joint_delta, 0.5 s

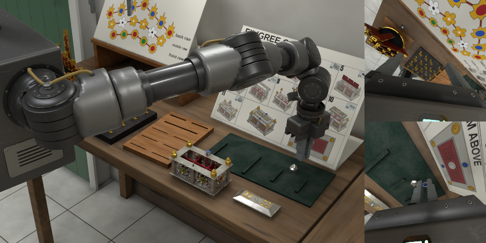R joints 99 18 -136 42 -63 37 -143, 685 -366 46, 0 0 -100, 99 -11 0, 11. L joints 143 27 -143 96 -62 43 -173, 536 318 287, 0 0 -100, 64 -77 0, 110. Torso joints 622. Base. Camera -223 -975 788, 54 66 -52, 78 -63 1

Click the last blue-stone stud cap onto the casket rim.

R609619618825430358638489 B500500500
